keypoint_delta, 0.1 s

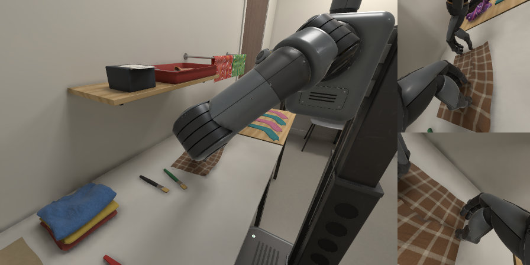R 67 498 926, 0 100 0, -92 0 39, 36, tips 17 21 123, 26 73 124, 6 73 125, -15 72 121. L 35 480 734, 0 100 0, 17 0 -99, 34, tips 17 -21 123, 26 -72 125, 6 -72 124, -15 -73 121. Base. Camera 1317, 1 43 90, 100 -2 0

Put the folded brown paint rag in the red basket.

R500500500505500498497500501t500499500i500501500m500500500r500500500 L486498494505501506493501494t500500500i500500500m500500500r500500500 B500500500
